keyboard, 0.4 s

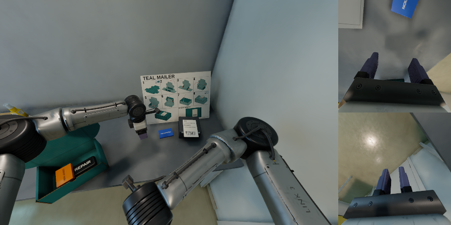R -40 458 10, 0 100 0, 50 0 86, 22. L -143 501 338, -1 100 -1, 35 -1 -94, 73. Head 0 47. Camera 1356, 0 73 68, 100 0 0

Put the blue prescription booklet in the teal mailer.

L> d94 f19 w29 e5
